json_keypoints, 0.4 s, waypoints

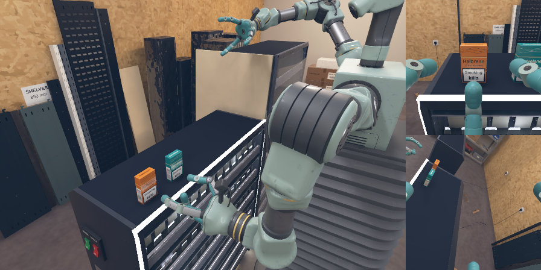R 525 -49 527, 23 93 -29, 97 -21 12, 142, tips 0 -82 147, 71 41 147, -71 41 147. L 353 535 207, 100 -4 0, -3 -87 50, 63, tips 0 55 146, 47 -28 147, 8 5 130. Camera 57 902 616, 48 -76 -45, -85 -53 0
{"right": {"points": [497.0, -160.7, 562.2, 446.2, -32.7, 517.4, 603.6, -66.1, 536.5], "thumb": [0.0, -81.8, 146.7], "index": [70.7, 40.8, 146.7], "middle": [-70.7, 40.8, 146.7]}, "left": {"points": [233.4, 539.8, 207.6, 352.1, 499.5, 228.0, 354.6, 571.1, 186.7], "thumb": [0.0, 54.5, 146.3], "index": [46.9, -27.5, 146.8], "middle": [7.8, 4.6, 130.2]}}

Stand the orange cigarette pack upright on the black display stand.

{"done": true}
